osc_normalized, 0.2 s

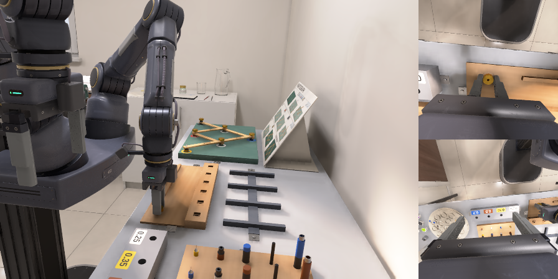R 268 -421 255, 0 0 -100, 0 100 0, 110. L 335 -141 21, 0 0 -100, -3 100 0, 24. Base. Camera 543 -799 430, -12 94 -31, 99 14 4

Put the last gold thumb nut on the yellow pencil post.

[0.000, 0.000, 0.000, 0.000, 0.000, 0.000, -1.00, -0.001, 0.000, 0.079, 0.000, 0.000, 0.000, 1.00, 0.000, 0.000, 0.000]
